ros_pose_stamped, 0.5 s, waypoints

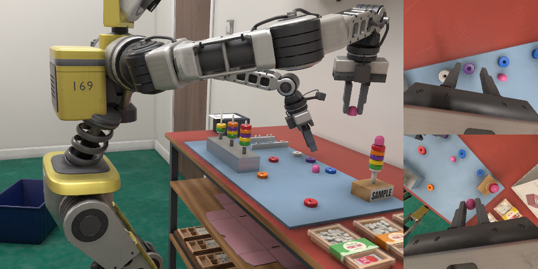R 521 -327 230, 11 14 -98, 79 -61 0, 21. L 623 -89 64, 38 -21 -90, -49 -87 0, 44. Base. Camera -208 -993 386, 43 87 -25, 90 -43 4
right_pose: {position: {x: 0.5210, y: -0.3274, z: 0.2303}, orientation: {x: -0.893, y: -0.441, z: -0.082, w: 0.038}}
right_gripper: {position: 0.0209}
left_pose: {position: {x: 0.6234, y: -0.0888, z: 0.0636}, orientation: {x: 0.944, y: -0.244, z: 0.214, w: 0.057}}
left_gripper: {position: 0.0440}
base: {forward: 0.0000, left: 0.0000, turn_left: 0.000}

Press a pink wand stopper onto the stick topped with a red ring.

right_pose: {position: {x: 0.4338, y: -0.1569, z: 0.2079}, orientation: {x: -0.940, y: -0.329, z: -0.085, w: 0.031}}
right_gripper: {position: 0.0000}
left_pose: {position: {x: 0.6235, y: -0.0887, z: 0.0638}, orientation: {x: 0.944, y: -0.244, z: 0.214, w: 0.057}}
